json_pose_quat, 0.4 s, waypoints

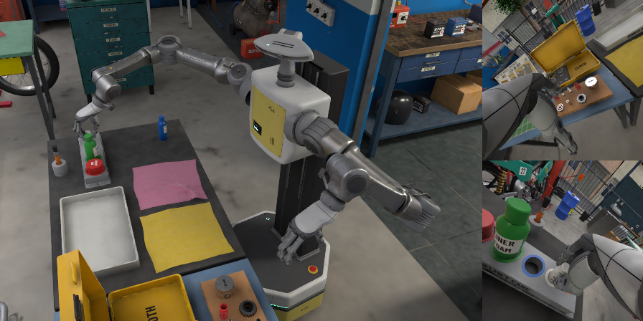R 689 -492 71, 4 0 -100, 98 -17 4, 23, tips 15 31 134, 25 70 136, 7 69 135, -11 63 132. L 381 556 246, 0 0 -100, -100 0 0, 104, tips 9 10 133, 25 -112 135, 6 -113 135, -11 -113 131. Base. Camera 930 1114 1108, -42 -67 -61, -86 51 3
{"right": {"position": [0.689, -0.492, 0.071], "rotation": [0.015, 0.766, 0.643, 0.016], "gripper": 0.023, "thumb": [0.015, 0.031, 0.134], "index": [0.025, 0.070, 0.136], "middle": [0.007, 0.069, 0.135], "ring": [-0.011, 0.063, 0.132]}, "left": {"position": [0.381, 0.556, 0.246], "rotation": [0.001, 0.707, -0.707, 0.000], "gripper": 0.104, "thumb": [0.009, 0.010, 0.133], "index": [0.025, -0.112, 0.135], "middle": [0.006, -0.113, 0.135], "ring": [-0.011, -0.113, 0.131]}, "base": [0.000, 0.000, 0.000]}

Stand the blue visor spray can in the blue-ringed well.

{"right": {"position": [0.689, -0.493, 0.069], "rotation": [0.015, 0.766, 0.642, 0.015], "gripper": 0.038, "thumb": [0.014, 0.023, 0.134], "index": [0.025, 0.078, 0.136], "middle": [0.007, 0.077, 0.135], "ring": [-0.011, 0.076, 0.132]}}
